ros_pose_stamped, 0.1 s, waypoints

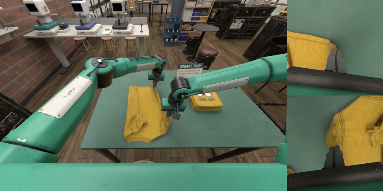R 417 -141 87, 0 5 -100, 0 100 5, 3. L 705 -87 40, 1 6 -100, 1 -100 -6, 3. Base. Head 0 49. Camera 134 -4 577, 66 0 -75, 0 -100 0
right_pose: {position: {x: 0.4174, y: -0.1408, z: 0.0869}, orientation: {x: -0.002, y: -1.000, z: -0.024, w: 0.001}}
right_gripper: {position: 0.0027}
left_pose: {position: {x: 0.7055, y: -0.0867, z: 0.0401}, orientation: {x: -1.000, y: -0.003, z: -0.005, w: 0.029}}
left_gripper: {position: 0.0030}
base: {forward: 0.0000, left: 0.0000, turn_left: 0.000}
head: {pan: 0.000, tilt: 0.848}

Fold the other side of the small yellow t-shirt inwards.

right_pose: {position: {x: 0.4176, y: -0.1119, z: 0.1079}, orientation: {x: -0.004, y: -1.000, z: -0.004, w: 0.000}}
right_gripper: {position: 0.0021}
left_pose: {position: {x: 0.7052, y: -0.0754, z: 0.0457}, orientation: {x: -1.000, y: -0.003, z: -0.001, w: -0.006}}
left_gripper: {position: 0.0026}
base: {forward: -0.0003, left: -0.0001, turn_left: -0.001}
head: {pan: 0.001, tilt: 0.842}
